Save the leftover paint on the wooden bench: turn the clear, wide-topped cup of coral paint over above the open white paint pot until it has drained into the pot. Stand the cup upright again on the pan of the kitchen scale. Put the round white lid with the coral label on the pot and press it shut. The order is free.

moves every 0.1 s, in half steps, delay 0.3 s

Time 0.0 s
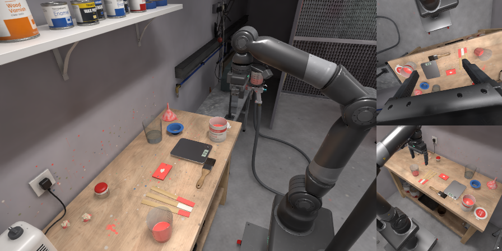C536 R543604426500600500460500408110e627586386

hold
R495506495500500502500
R487518486501498504500
R472536470504496509500
R460554455504494516500
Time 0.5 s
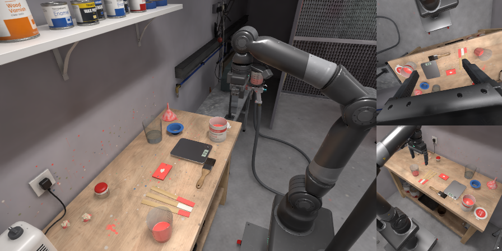C536 R543604426500600500460500408110e627586386

R449570442505492520500
R440580434504490524500
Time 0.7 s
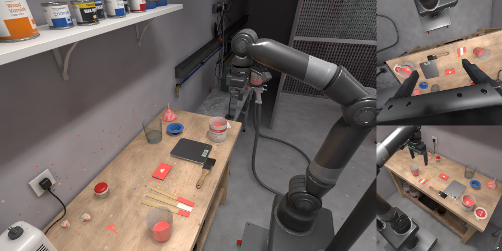C536 R542607424498600500461500408110e628586386

R437584429506490524500
R436586428506490526500
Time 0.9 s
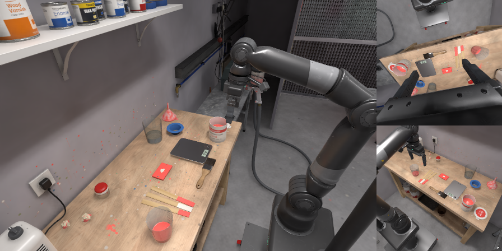C536 R537613419493600502463499407110e630587385

R436584426506490526500
R436584428506490526500
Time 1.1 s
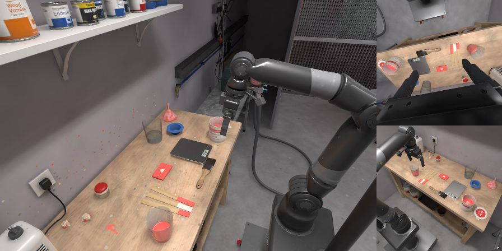C536 R531621412485599503467498406110e634587383

R436584426506490524500
R436586428506490524500
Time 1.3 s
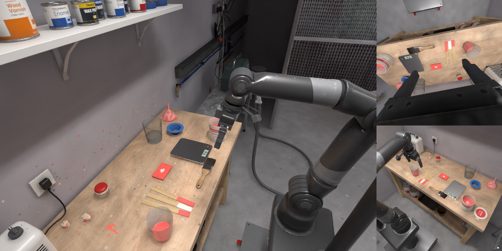C536 R524630405476597505470498405110e636588382

R436584428506490526500
R436584426506490526500
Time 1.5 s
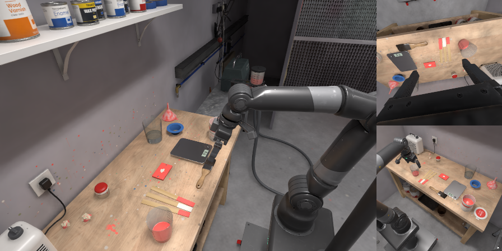C536 R516641396466594507474498403110e637588382

R436584426506490526500
R436584428506490524500
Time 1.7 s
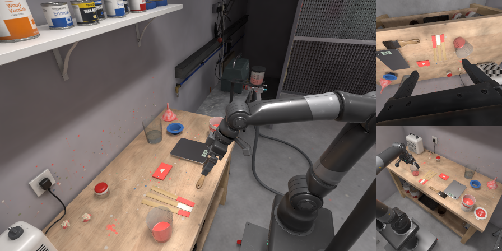C536 R512648390460591507477498403110e636588382

R432586434506490524500
R429588437505490522500
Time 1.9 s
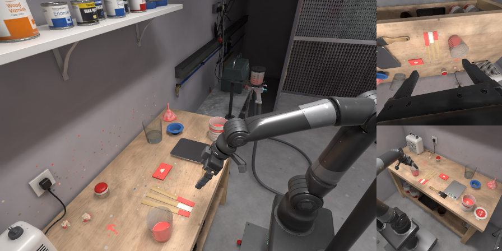C536 R505656383452587508480498402110e634587382

R431586448503492519500
R436580461502494515500
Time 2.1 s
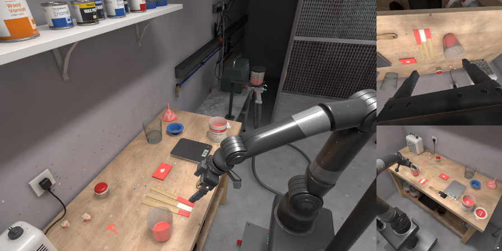C536 R499665376445583508484499401110e629587382

R445564474501496511500
R456546487
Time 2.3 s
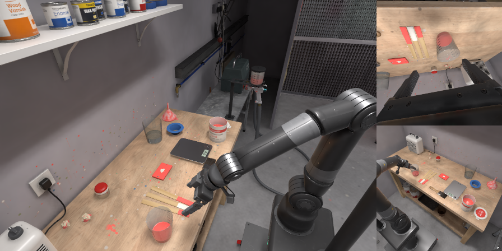C536 R490676369437578508487500401110e615586384

R472526495
R487512503
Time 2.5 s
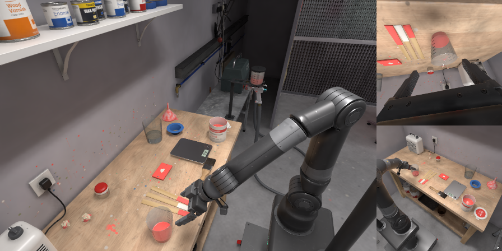C536 R486682366435576508489500401110e610586386

hold
hold
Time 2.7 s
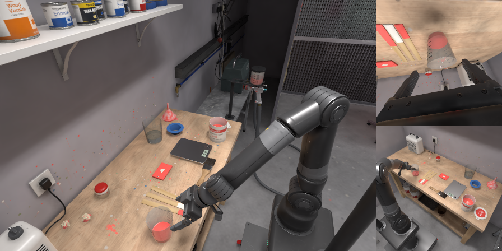C536 R482686365434575507489500401110e601587390

R500498500
hold
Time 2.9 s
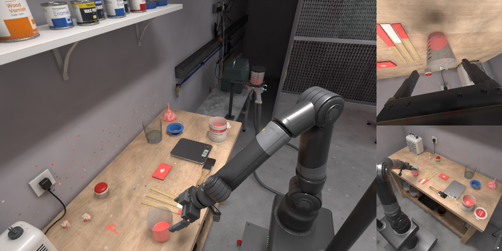C536 R481687365434575507489500401110e598587391

hold
R493514496
R483530496
R466548498
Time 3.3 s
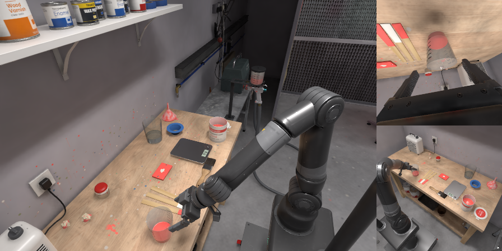C536 R481687365434575507489500401110e598587391

R452556502500500502496
R450560504
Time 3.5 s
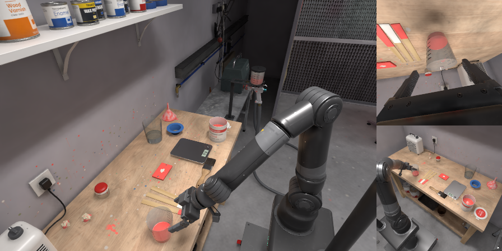C536 R479689365434575507489500401110e594588392

R454552503
R464538503
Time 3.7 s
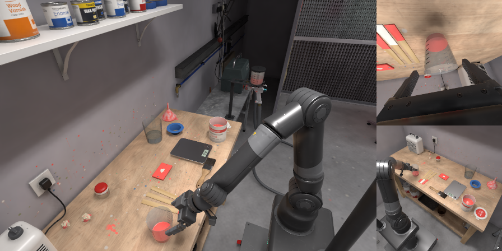C536 R475695365434574507489500401110e586590395

R475528502500500500496
R487514503
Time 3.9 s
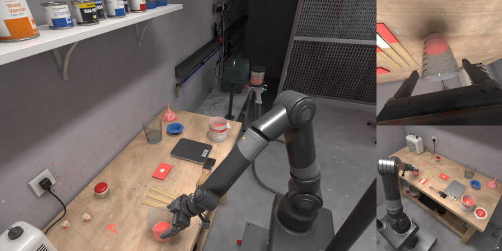C536 R470701365433574507489500401106e578593397

R496506501500500500496
R500498500
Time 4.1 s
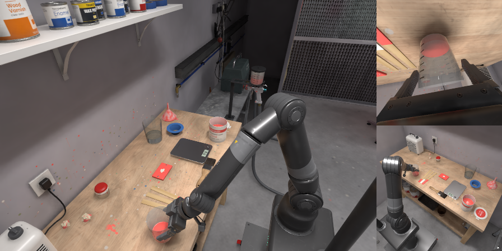C536 R467704365433574507489500401102e574595397

R500498500500498500496
hold
